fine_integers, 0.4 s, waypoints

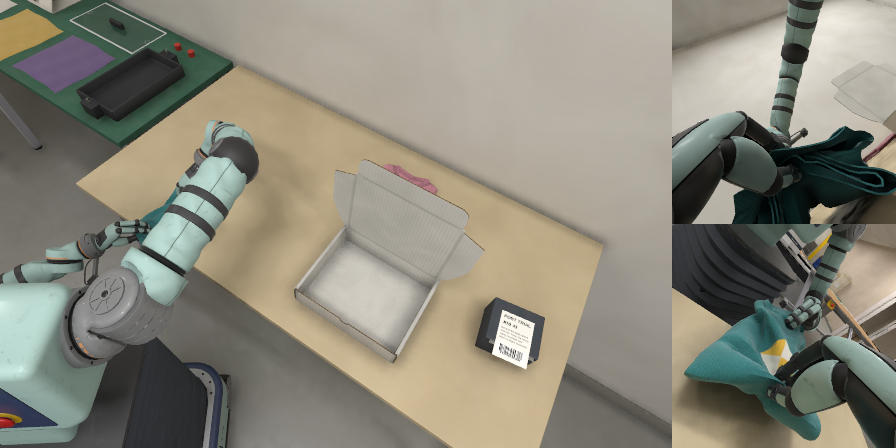R 496 -201 867, -8 13 -99, -54 83 15, 0, tips 16 37 102, 18 50 106, 3 44 103. L 396 -99 868, 36 -85 -39, -16 36 -92, 0, tips 13 -32 104, 18 -44 106, 5 -43 105. Base. Camera -159 -513 1745, 55 -7 -84, -5 -100 5
49634,-20089,86658,8820,-29608,-2308,0,1585,3741,10247,1809,4960,10579,302,4381,10340,39640,-9927,86847,-4973,23995,-15904,0,1347,-3157,10407,1763,-4396,10570,538,-4324,10482,0,0,0

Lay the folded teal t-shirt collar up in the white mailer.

49601,-20148,87022,8817,-29607,-2311,0,1672,6304,8749,1611,2651,9450,396,3787,10013,39632,-9936,87319,-4993,24079,-15812,0,1695,-6353,8683,1566,-2127,9342,442,-3320,9853,-16,13,1
